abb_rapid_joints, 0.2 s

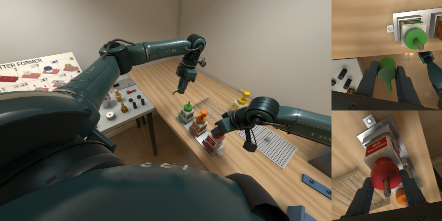R joints 90 25 -102 106 -104 61 -147, 449 -1 128, 21 27 -94, -78 62 0, 45. L joints 90 34 -88 72 -91 103 -5, 537 242 197, -14 12 -98, -68 -74 1, 30. Torso joints 472. Base. Camera 96 44 540, 57 38 -73, 55 -83 0
T_ROB_R: MoveAbsJ [90.5,25.2,-102.1,105.9,-103.9,61.2,-146.5], vmax, fine, tool0;
T_ROB_R: g_MoveTo 45.1;
T_ROB_L: MoveAbsJ [90.3,34.2,-87.7,72.2,-90.7,103.0,-4.6], vmax, fine, tool0;
T_ROB_L: g_MoveTo 29.9;
Set_torso [472.0];
Set_base [0.0,0.0,0.0];

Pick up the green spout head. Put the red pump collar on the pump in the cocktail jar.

T_ROB_R: MoveAbsJ [89.2,24.9,-102.9,105.3,-105.5,60.2,-146.3], vmax, fine, tool0;
T_ROB_R: g_MoveTo 41.6;
T_ROB_L: MoveAbsJ [90.3,34.1,-87.8,72.0,-90.8,103.0,-4.7], vmax, fine, tool0;
T_ROB_L: g_MoveTo 21.9;
Set_base [-0.1,-0.1,0.0];
